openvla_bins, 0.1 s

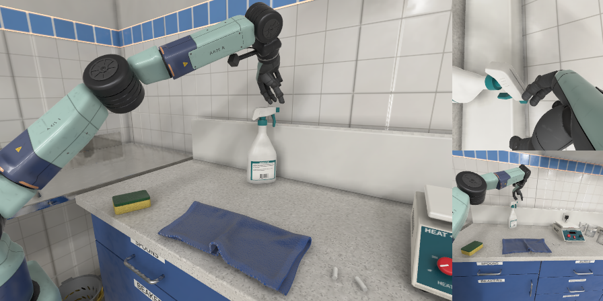R 158 -162 743, 50 81 30, -20 -22 95, 54, tips 15 13 124, 24 82 125, 7 81 125, -10 40 67, -22 39 59. Camera 1202, -1 -97 -23

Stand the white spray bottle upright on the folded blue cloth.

121 126 138 128 128 128 143 128 128 128 128 128 128 128 128 128 128 128 128 128 128 128
